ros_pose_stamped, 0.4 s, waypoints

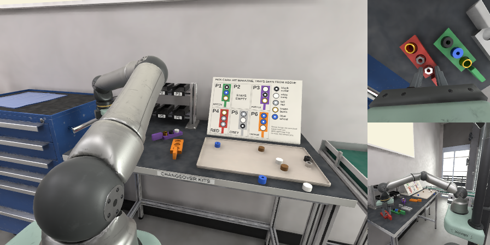R 573 337 27, 0 0 -100, -66 -76 0, 30. Base. Camera -149 -199 385, 91 22 -35, 24 -97 1
pose: {position: {x: 0.5734, y: 0.3375, z: 0.0274}, orientation: {x: -0.937, y: 0.350, z: -0.002, w: 0.001}}
gripper: {position: 0.0303}
base: {forward: 0.0000, left: 0.0000, turn_left: 0.000}

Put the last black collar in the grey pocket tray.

pose: {position: {x: 0.5737, y: 0.3236, z: 0.0579}, orientation: {x: -0.935, y: 0.354, z: -0.002, w: 0.001}}
base: {forward: 0.0000, left: 0.0001, turn_left: 0.000}
